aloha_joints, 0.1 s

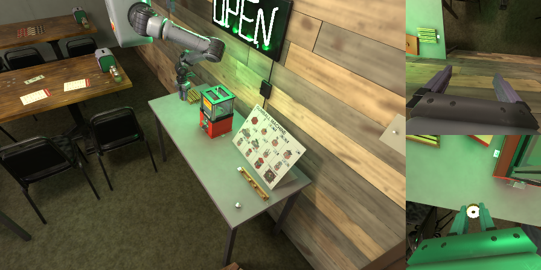R joints 71 36 -126 125 -57 -39 -37, 221 -171 948, 0 0 -100, 49 -87 0, 27. L joints -12 122 4 107 -70 27 117, 395 506 1294, 0 0 -100, 0 100 0, 94. Torso joints 627. Base. Camera -184 -1399 1854, 29 66 -70, 91 -41 0
[-0.212, 2.133, 0.074, 1.872, -1.230, 0.471, 2.037, 1.00, 1.244, 0.621, -2.198, 2.182, -0.986, -0.672, -0.637, 0.29, 0.627, 0.000, 0.000, 0.000]

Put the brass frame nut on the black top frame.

[-0.213, 2.134, 0.075, 1.873, -1.231, 0.471, 2.038, 1.00, 1.413, 0.695, -2.200, 2.271, -1.049, -0.548, -0.971, 0.01, 0.627, 0.000, 0.000, 0.000]
